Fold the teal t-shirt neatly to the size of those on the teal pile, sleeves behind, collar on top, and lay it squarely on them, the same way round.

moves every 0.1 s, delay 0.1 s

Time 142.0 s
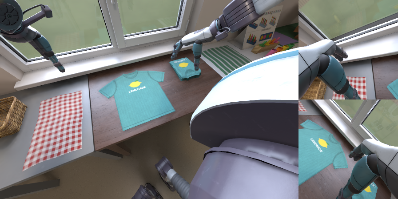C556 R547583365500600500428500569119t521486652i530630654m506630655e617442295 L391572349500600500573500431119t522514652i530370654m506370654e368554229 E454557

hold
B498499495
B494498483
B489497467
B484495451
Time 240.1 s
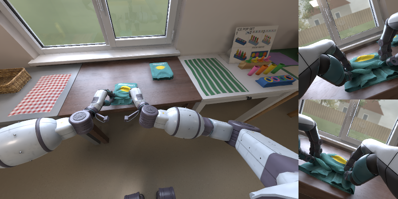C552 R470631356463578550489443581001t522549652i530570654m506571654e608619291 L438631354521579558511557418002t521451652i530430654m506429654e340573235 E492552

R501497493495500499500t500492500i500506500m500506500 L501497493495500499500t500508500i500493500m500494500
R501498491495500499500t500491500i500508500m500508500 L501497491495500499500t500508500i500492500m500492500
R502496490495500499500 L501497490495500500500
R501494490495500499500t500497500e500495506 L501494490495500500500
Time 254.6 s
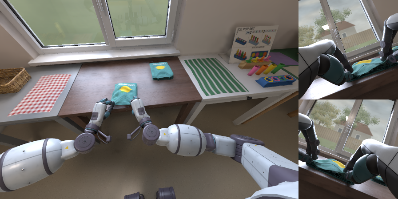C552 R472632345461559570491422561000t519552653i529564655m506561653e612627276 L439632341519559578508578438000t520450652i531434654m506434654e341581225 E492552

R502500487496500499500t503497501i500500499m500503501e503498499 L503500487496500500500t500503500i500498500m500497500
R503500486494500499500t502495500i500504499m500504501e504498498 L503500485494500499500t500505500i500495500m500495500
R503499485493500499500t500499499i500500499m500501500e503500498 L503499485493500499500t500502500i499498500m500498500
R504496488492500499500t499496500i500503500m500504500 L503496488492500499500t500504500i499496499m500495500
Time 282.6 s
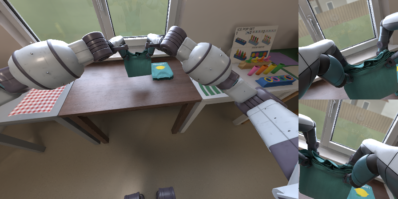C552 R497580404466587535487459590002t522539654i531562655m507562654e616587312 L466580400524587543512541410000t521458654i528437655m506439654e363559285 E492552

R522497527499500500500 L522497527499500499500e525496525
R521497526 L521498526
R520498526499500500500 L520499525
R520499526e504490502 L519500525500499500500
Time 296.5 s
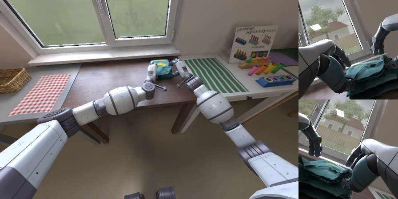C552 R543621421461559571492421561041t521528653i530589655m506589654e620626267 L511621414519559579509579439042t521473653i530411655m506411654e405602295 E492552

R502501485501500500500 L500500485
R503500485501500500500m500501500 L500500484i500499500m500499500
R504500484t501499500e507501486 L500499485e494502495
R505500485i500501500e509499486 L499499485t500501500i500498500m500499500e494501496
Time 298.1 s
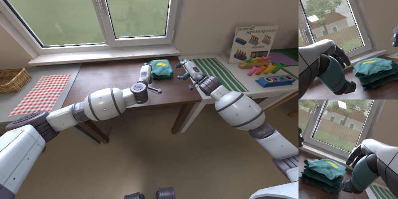C552 R554612401463569561490431572053t521522653i530595655m505595654e643610257 L500612393520569569510569428054t521479653i530405655m505405655e386596288 E492552

R511484503493500499500t500497500i500503500m500503500 L481485500493500499500t500503500i500497500m500497500
R510485503493500499500t500499500i500501500m500501500 L481485501494500499500t500501500i500499500m500499500e484480499
R509486504494500499500t500497500i500503500m500503500 L483487501494500499500t500503500i500497500m500497500
R508488504495500500500 L484488502495500500500
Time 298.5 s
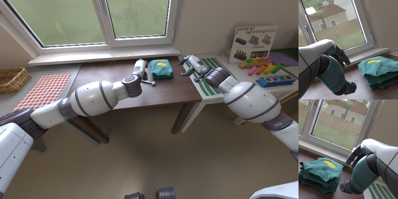C552 R558606402464576554489439578058t521519653i530597655m505598654e651597261 L492606393521575562511561422058t521481653i530403655m505403655e380589287 E492552

R505493502497500500500 L491494501496500500500
L496497501
R500500500
hold
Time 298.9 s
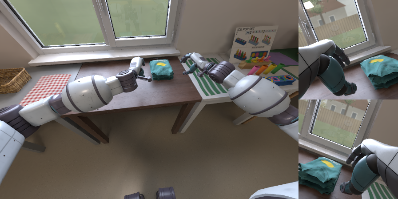C552 R561603403464578551489442581062t521517653i530599655m505600654e653591264 L488603393522578558511557419062t521483653i530401655m505401655e376585287 E492552

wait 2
Lt506498501i500495500m500499500
Lt536481499i502477498m500485502
Lt562452484i504450487m500454499
Lt561427462i506438473m501429484
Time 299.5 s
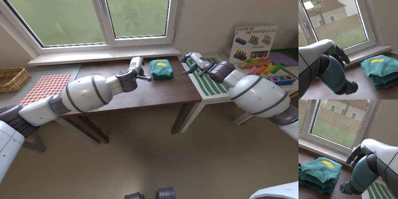C552 R561603403464578551489442581062t521517653i530599655m505600654e653591264 L488603393522578558511557419064t532479654i530393655m505397655e376585287 E492552

Lt527416446i506452472m501432472
Lt492432452i504473478m501457474
Lt480462473i502487487m500483486
Lt484486493m500494493
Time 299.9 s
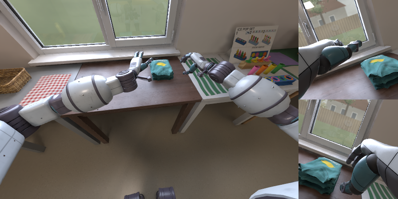C552 R560603403464578551489442581062t521517653i530599655m505600654e653591264 L488603393522578558512557419045t591388601i537329626m506317633e376585287 E492552

Lt491495498
L502501503500501501500
L506504509500502503500t499499499m500499499
L509507514499503505500t499499500
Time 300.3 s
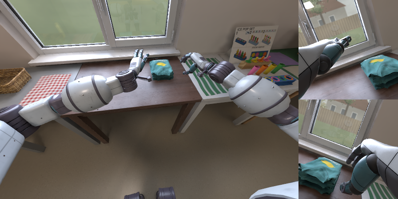C552 R560603403464578551489442581062t521517653i530599655m505600654e653591264 L488603393521578558511557419036t575373592i538323619m506311626e376585287 E492552

L512509517499504506500
L514510519499504507500e513491516
L514512520499504508500t497499500
L515513521499505507500t495498500
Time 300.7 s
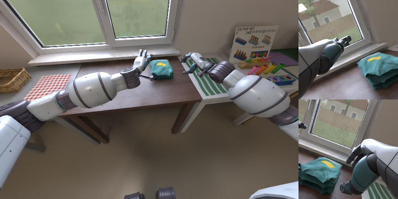C552 R560603403464578551489442581062t521517653i530599655m505600654e653591264 L492607400518581556502557418036t575373592i538323619m506311626e381582292 E492552

L515516522498504507500t496498500
L516516523499504506500t499500500
L517517523499504506500e522496516
L516518523500503505500t497499500e522498515
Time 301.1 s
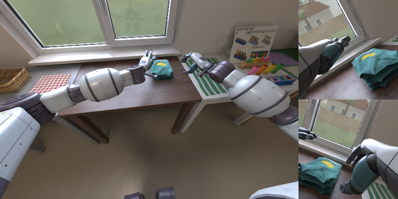C552 R560603403464578551489442581062t521517653i530599655m505600654e653591264 L498613409512584553491554417035t573372592i538323619m506311626e389581299 E492552

L517518522500502503500t494498500e523501513
L516521521500501502500t498499500e524506510
L515519521500501501500e523507508
L514521518e522509507
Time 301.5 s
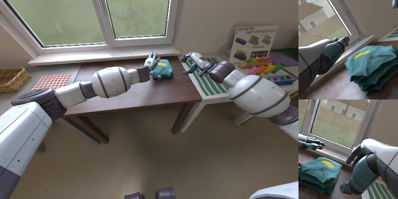C552 R560603403464578551489442581062t521517653i530599655m505600654e653591264 L505621418509585552485553417034t570371592i538323619m506311626e399580305 E492552

L513521516e522510506
L512520515e521510504
L510518514e520509504
L510517512e518509503
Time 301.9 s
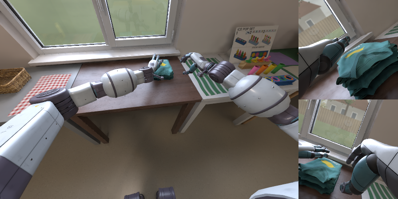C552 R560603403464578551489442581062t521517653i530599655m505600654e653591264 L510629426509585552485553416035t572372592i538323619m506311626e408584308 E492552

L508516510e516508502
L506511507
L502505504
hold
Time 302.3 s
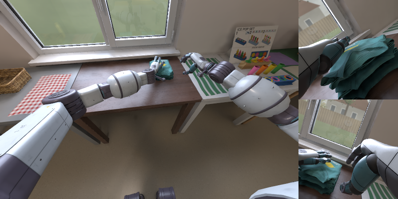C552 R560603403464578551489442581062t521517653i530599655m505600654e653591264 L514636430509585552485553417035t572372592i538323619m506311626e414587309 E492552

hold
hold
L500501500
L500503500
L500505499
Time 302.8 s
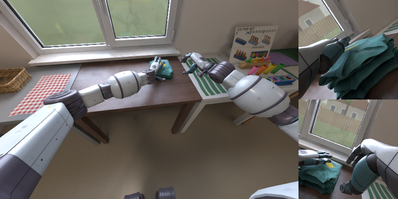C552 R560603403464578551489442581062t521517653i530599655m505600654e653591264 L514636430509585552485553417035t572372592i538323619m506311626e415587309 E492552

L500506499
L500506500
L500506500
L500506500
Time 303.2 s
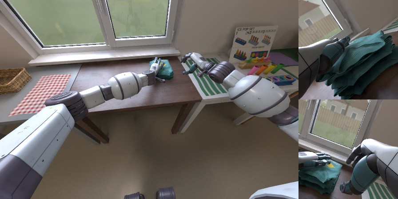C552 R560603403464578551489442581062t521517653i530599655m505600654e653591264 L514638430510585552485553417035t572372592i538323619m506311626e415588308 E492552

L500506500
L500506500
L500506500
L500506500
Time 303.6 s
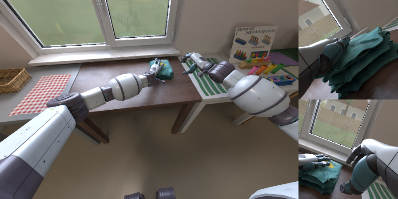C552 R560603403464578551489442581062t521517653i530599655m505600654e653591264 L514641430510585552485553417035t572372592i538323619m506311626e416590308 E492552

L500505500
L499506500e501501500
L499506500e501501500
L500506500e501502500
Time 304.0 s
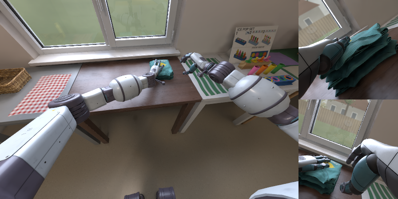C552 R560603403464578551489442581062t521517653i530599655m505600654e653591264 L514643430509585552485553417035t572372592i538323619m506311626e417591307 E492552

L501506500e502503500
L500506500e502503499
L500506500e502503499
L500507500e502503499
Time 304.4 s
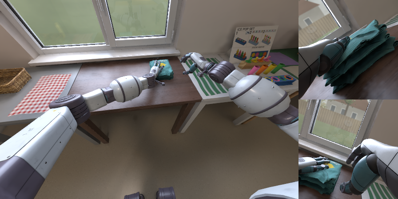C552 R560603403464578551489442581062t521517653i530599655m505600654e653591264 L514645430510585552485553417035t572372591i538323619m506310626e417592307 E492552

L500509500t500501501
L500501501500500500500
Lt501501501
hold
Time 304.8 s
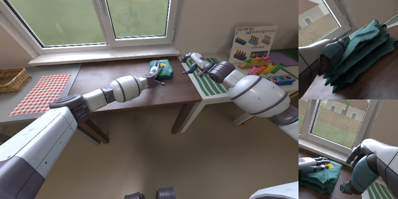C552 R560603403464578551489442581062t521517653i530599655m505600654e653591264 L514645430510585552485553416035t572372592i538323619m506310625e417592307 E492552

L500502500
hold
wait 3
L499503500
L499503499499499501500
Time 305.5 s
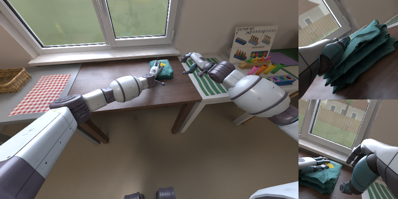C552 R560603403464578551489442581062t521517653i530599655m505600654e653591264 L514645430510585552485553417035t573372592i538323619m506310625e417592307 E492552

L499504499497499501500
L500504499497500501500
L500504499497500501500
L499504499497500501500t499500500
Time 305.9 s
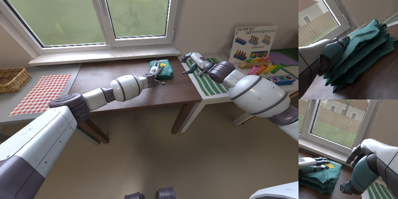C552 R560603403464578551489442581062t521517653i530599655m505600654e653591264 L514645430509586550485551415035t573372592i538323619m506310625e417591308 E492552

L499504499497500501500
L499505499497500501500
L500506499497500501500m500501501
L500506499497500501500
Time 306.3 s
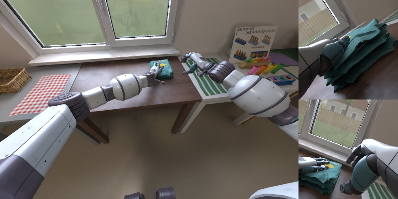C552 R560603403464578551489442581062t521517653i530599655m505600654e653591264 L513646429509588546485547413035t572372591i538323619m506310625e417590308 E492552

L500501502500500500500m500501502
L500501502t501501501i500500501
hold
Lt501501501
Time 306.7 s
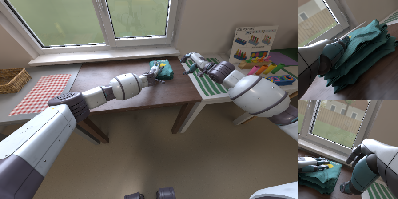C552 R560603403464578551489442581062t521517653i530599655m505600654e653591264 L514645429509588546485547413036t572372591i538322619m506310626e417589308 E492552

Li500501501
Li500501500m500501501
hold
Lm500501501
Lt499500501
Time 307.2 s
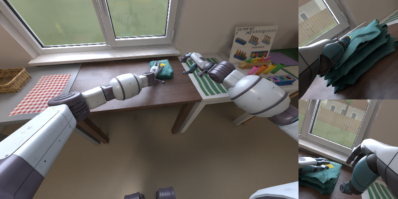C552 R560603403464578551489442581062t521517653i530599655m505600654e653591264 L514645429509588546485547413035t573372592i538323620m506310626e417589308 E492552

Lt498500501
Lt497499501
R500500500t501498500i500501500m501501500 L500499501t497499501m500501500
Rt501500500i499500500m501500500 L500494501499500501500t497499500
R500499499t500497500i500503500m500503500 L500488501
R500498498t500499500i500501500m499500500 L500483501
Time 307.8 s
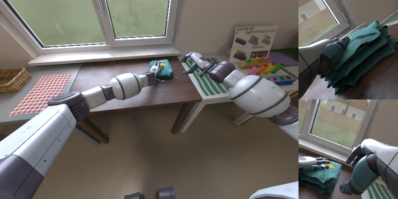C552 R560603403464578551489442581063t521516653i530599655m506600654e653591264 L514644429509588546485547413034t570371592i538323619m506311626e417589309 E492552

R500497498t500496500i500504500m500503500 L500480500m500499500
R501498498499500500500t500499500i500501500m500501500 L500479500t501500500m500499499e495487505
R501498498t500496500i500504500m500504500 L499479498t504501500e493486504
R501498497t500499500i500501500m500501500 L498477495e491487503
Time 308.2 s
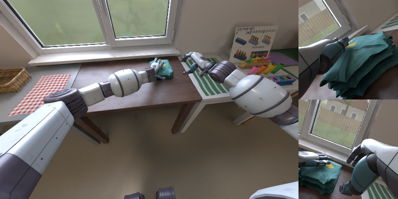C552 R561602402464578551489443581068t521514653i530602655m506602654e654590263 L514637429509588546485547413034t569371592i538323619m506311626e415585310 E492552

R500497497t500496500i500503500m500504500 L496476491e487489500
R500497497t500499500i500501500m500501500 L495476487e485490499
R500497497499500500500t500496500i500504500m500504500 L492477485e482489498
R500497497t500499500i500501500m500501500 L492479484e482490497
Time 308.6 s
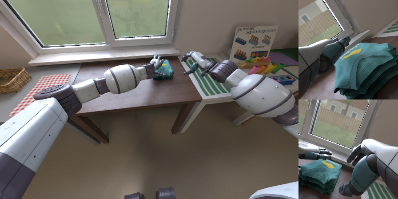C552 R561601401464578550489443581074t521511653i530605655m506605654e655589263 L512627426509588546485547413035t573372592i538323619m506311625e410580310 E492552

R500497497t500496500i500504500m500504500 L491481484500500500500e482492495
R500497497t500499500i500501500m500501500 L491482484e483494494
R501497497t500495500i500504500m500504500 L489484483501499499500e482496493
R501497497499500500500t500498500i500501500m500501500 L489485482501498498500e481498492
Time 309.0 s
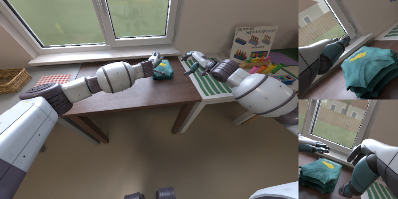C552 R561600399464579550489444582080t521508653i530608655m506608654e656588262 L509619419509588546485547413035t573372592i538323619m506311625e403577308 E492552

R500497497t500495500i500504500m500504500 L487485481502498497500e480501490
R500496497t500499500i500501500m500501500 L487485481502498496500e480502488
R500497497t500496500i500505500m500505500 L485487480503497495500e480505486
R501497498t500498500i500502500m500502500 L485488480503497495500
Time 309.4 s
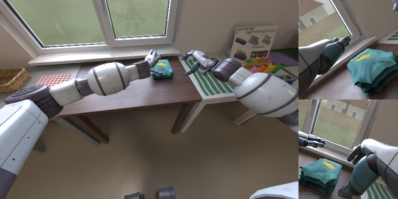C552 R561598398464579549489444582086t521505654i530611655m505611654e656586262 L504612412511586549489550414035t573372592i538323619m506311625e394577304 E492552

R500498498499500499500t500495500i500505500m500505500 L485491480503497495500
R501497498t500498500i500501500m500502500 L484491481503496495500
R500497497t500495500i500504500m500505500 L485494480503496495500
R500497497t501498500i500502500m500502500 L485493481504497495500e484508484
